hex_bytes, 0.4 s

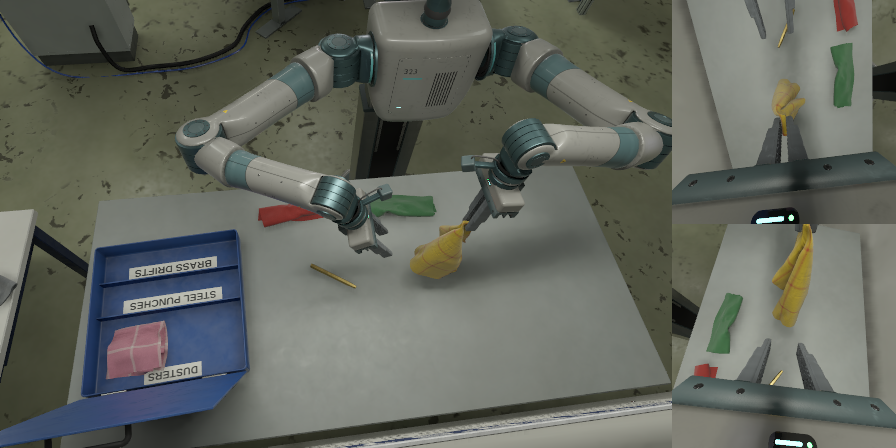R 149 901 410, 50 87 4, 11 -2 -99, 48. L 338 825 428, -8 99 -9, -11 8 99, 10. Base. Camera 2045, 3 89 45, 100 -4 0

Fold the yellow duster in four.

78A7FC80C8128858049A58028007FC7F08057FFF4E800800800
